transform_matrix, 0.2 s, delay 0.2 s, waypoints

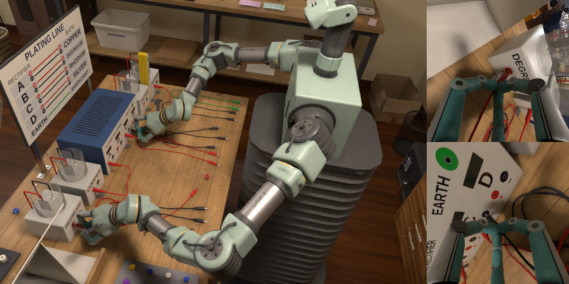R 644 -57 883, 76 -3 -65, -65 4 -76, 2, tips 0 -7 130, 8 4 133, -10 5 133. L 646 396 884, 77 0 -64, 64 0 77, 2, tips 0 7 129, 9 -4 132, -9 -4 132. Base. Camera 194 903 1829, 11 -71 -69, -98 -20 6
right matrix: -0.053 -0.649 0.759 0.644 -0.999 0.043 -0.033 -0.057 -0.011 -0.760 -0.650 0.883; gripper: 0.002; thumb: 0.000 -0.007 0.130; index: 0.008 0.004 0.133; middle: -0.010 0.005 0.133
left matrix: -0.005 0.643 0.766 0.646 1.000 0.003 0.004 0.396 0.000 0.766 -0.643 0.884; gripper: 0.002; thumb: 0.000 0.007 0.129; index: 0.009 -0.004 0.132; middle: -0.009 -0.004 0.132
base: 0.000 0.000 0.000

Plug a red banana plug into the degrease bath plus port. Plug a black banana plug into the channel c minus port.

right matrix: -0.048 -0.653 0.756 0.667 -0.999 0.038 -0.031 -0.059 -0.009 -0.757 -0.654 0.887; gripper: 0.000; thumb: 0.000 -0.004 0.128; index: -0.001 -0.001 0.125; middle: 0.000 0.000 0.125
left matrix: -0.005 0.648 0.762 0.667 1.000 0.003 0.004 0.396 0.000 0.762 -0.648 0.888; gripper: 0.000; thumb: 0.000 0.005 0.128; index: 0.001 -0.001 0.126; middle: -0.001 -0.001 0.127
